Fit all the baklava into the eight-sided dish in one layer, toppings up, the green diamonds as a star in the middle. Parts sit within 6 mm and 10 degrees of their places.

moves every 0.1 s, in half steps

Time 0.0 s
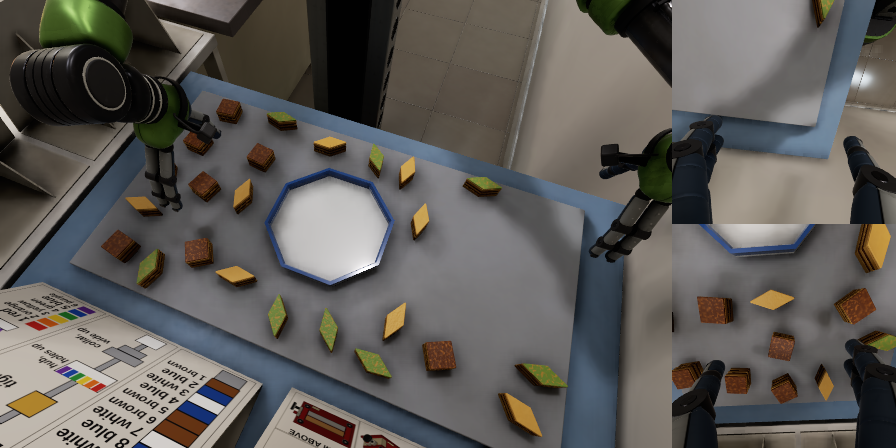C564 R440620338500600500467500406127t500425646i512574647m488574647e438536404 L604620318500600500534500594126t500575645i512426647m488426647e568544380

R499498504t500501500i500499500m500499500 L498498502t500499500i500501500m500501500
R492498501498506502500t500509500i500491500m500491500 L483500494496496499500t500491500i500509500m500509500
R484500498495516505500t500512500i500488500m500488500 L459504482487490496500t500488500i500512500m500512500
R469502494491532509500t500511500i500489500m500489500 L418508465479482495500t500489500i500511500m500511500
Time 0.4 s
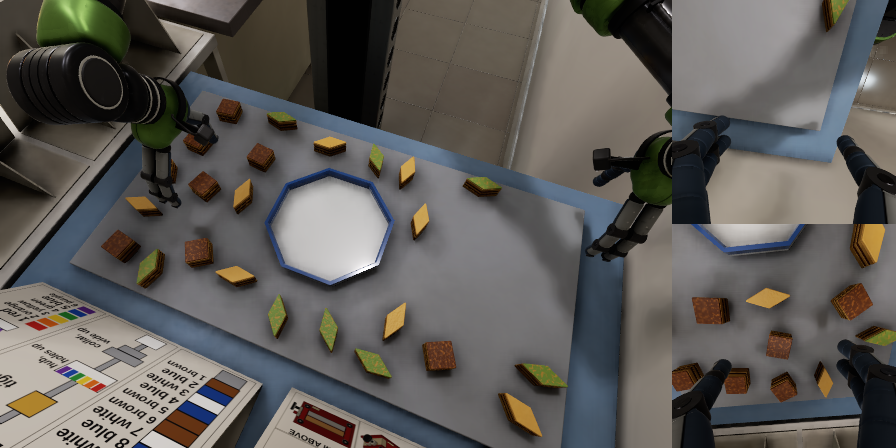C564 R438620338498600499462498408112t500435646i512564647m488564647e438536404 L600621316501600496530503595113t500566646i512436647m488436647e566545381

R454504492486546512500t500510499i500490499m500490499 L380510452469474494500t500489500i500511500m500511500
R444504492486558514500t500511500i500489500m500489500 L353508450465466495500t500489500i500511500m500511500
R441502494484564514500t500511500i500489500m500489500 L338506458463462497500t500489500i500511500m500511500
R441498498486566512500t500512500i500488500m500488500 L335502473468458503500t500489500i500511500m500511500
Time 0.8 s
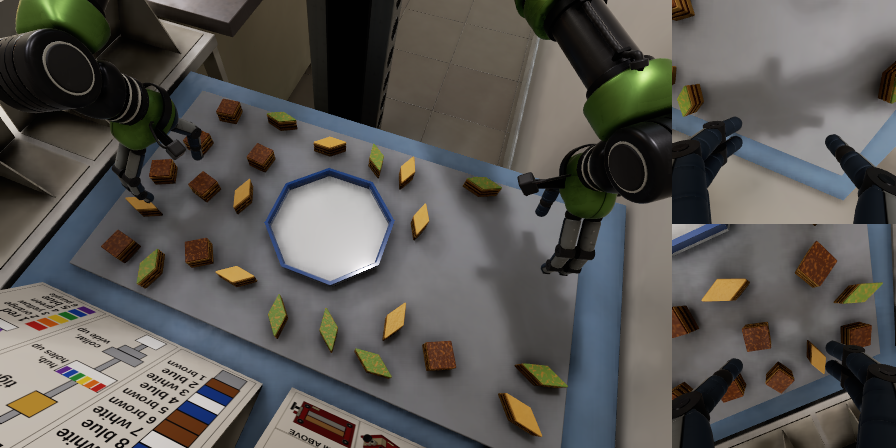C564 R429621336489599493435487425088t500447646i512552647m488552647e435540409 L577622307507597478512521597088t500553646i512448647m488448647e557550386

R444496504487566510500t500511500i500489500m500489500 L333500488471458506500t500489500i500511500m500511500
R448492505487568508500t500511500i500489500m500489500 L335496505475456510500t500489500i500511500m500511500
R451492511489568506500t500511500i500488500m500488500 L335494522480456513500t500489500i500511500m500511500
R454490515490568503500t500512500i500488500m500488500 L336492538486456516500t500489500i500512500m500512500
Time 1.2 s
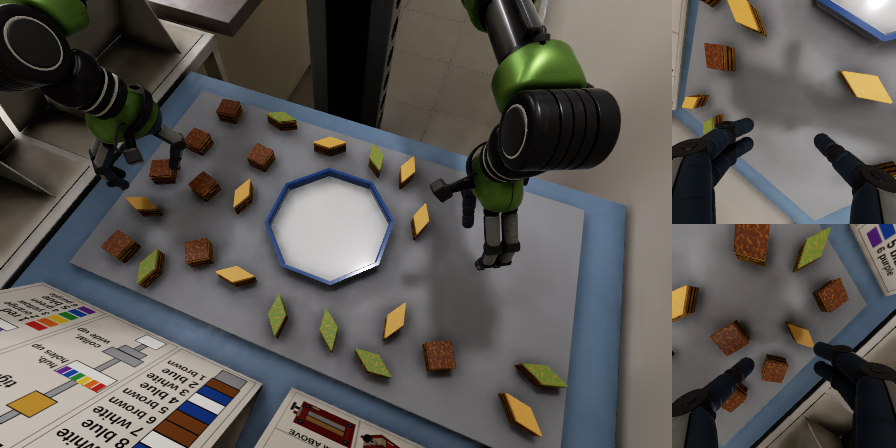C564 R420620336481598492412480457061t500460646i512538647m488538647e432546416 L549622307510594467487534593062t500540646i512461647m488461647e547555394

R456488516492568499500t500512500i500488500m500488500 L338490553490458518500t500488500i500512500m500512500
R460486520492570497500t500502500i500498500m500498500 L342486569497458519500t500498500i500502500m500502500
R465486521493570495500t500503499i500497499m500497499 L346484585503458520500t500496499i500503499m500503499
R471484524493568493500t500502500 L353482600509460521500
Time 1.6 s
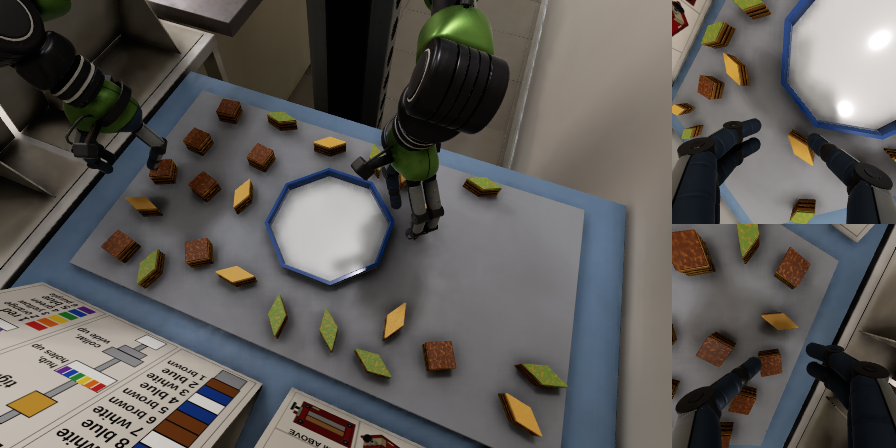C564 R414618339480598497402480496048t500467645i512531646m488531646e430550423 L523620318509594467461533586049t500533646i512468647m488468647e542559405

R475482526494568489500t500505499i500496499m500496499 L359480615513460520500t500495499i500504499m500504499
R480478527494568487500t500504500i500496500m500496500 L367476630519462520500t500496500i500504500m500504500
R484476527496568484500i500498500m500498500 L375472643525464519500t500498500i500501500m500501500
R488474526495564482500t500502500i500499500m500499500 L386470650531468518500t500498500i500501500m500501500
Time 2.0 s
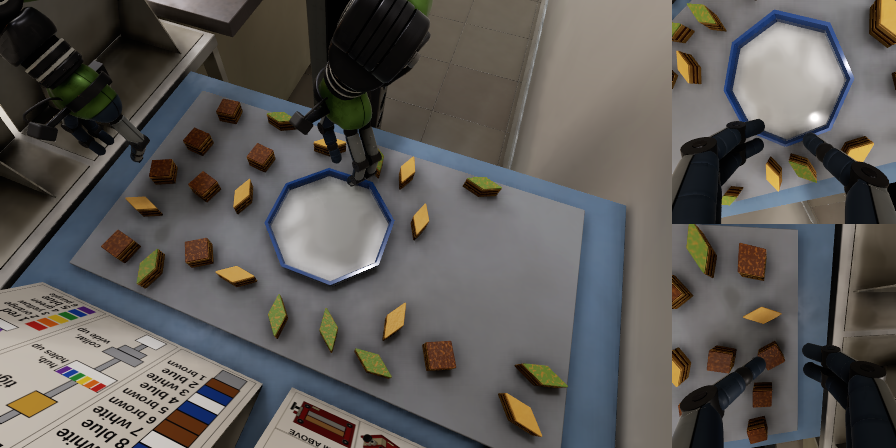C564 R410615343488599500407488535040t500471645i512528646m488528646e429554431 L501616340505598479440520578041t500529645i512471646m488471646e540562417

R491474523495562480500 L400468652533470516500t500499500
R493476521495552480500t500502499i500499500m500499500 L421468639532476512500t500498500i500502500m500502500
R498480516495542482500t500501500 L442472617527482508500t500499500i500501500m500501500
R500484512498528488500t500502500 L465480580521490505500t500498500i500502500m500502500
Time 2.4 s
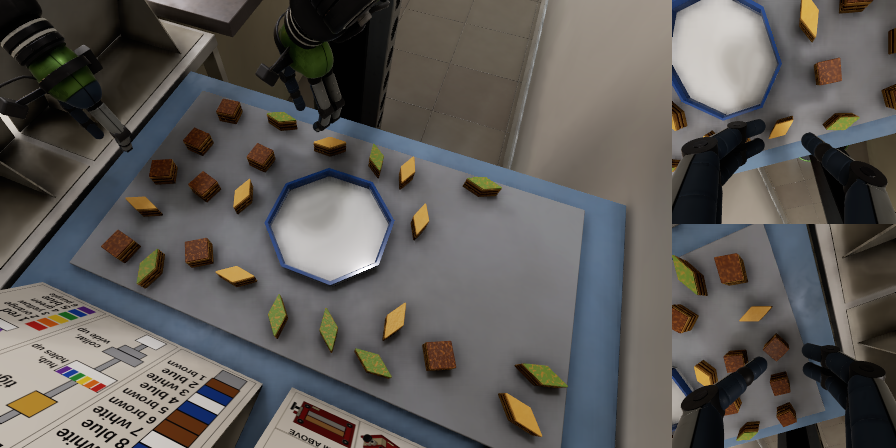C564 R410611347498600500421499561038t500473645i512527646m488527646e429557437 L487611362501600496430504571039t500528645i512472646m488472646e542564426

Rt500499501 L482488543t500501500i500499500m500499500
Li500501500m500501500
hold
Rt500499500
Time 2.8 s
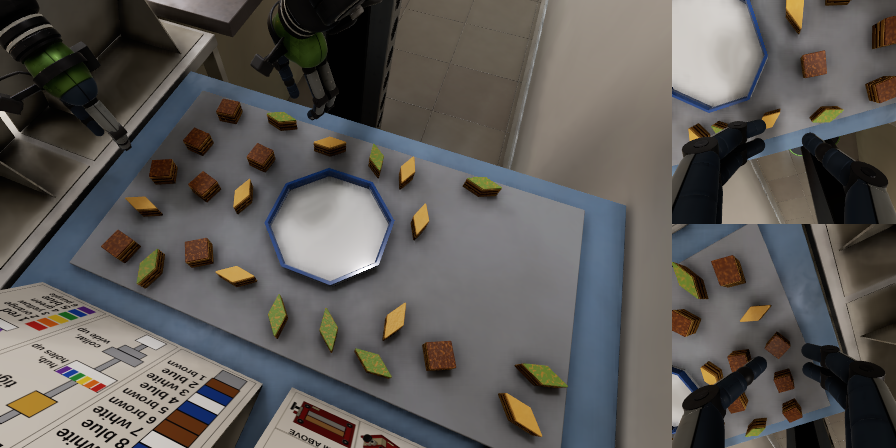C564 R410610347500600500423500564038t500472646i512527646m488527646e429557438 L486610365500600500429500570039t500529645i512472646m488472646e542564427

hold
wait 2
R503498504 L503498504
R503498504 L503498504
hold
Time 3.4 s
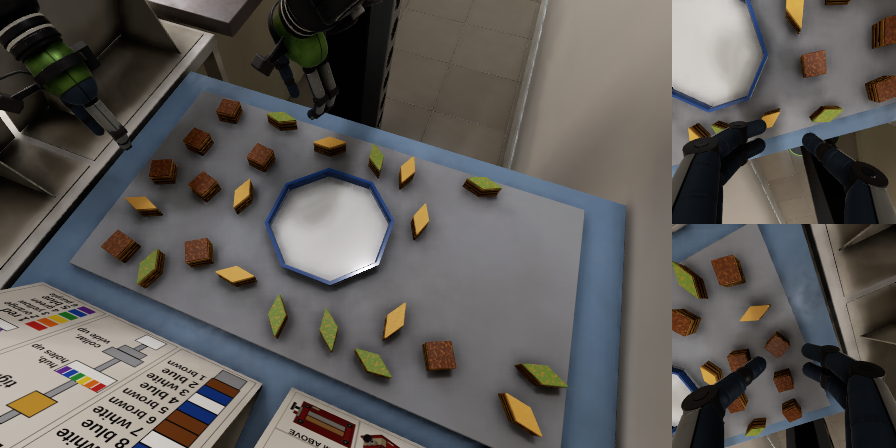C564 R410610347500600500423500564039t500472646i512527646m488527646e429557439 L486610365500600500429500570039t500529645i512473646m488473646e542564427

hold
B500501500
B501508499
B503520497
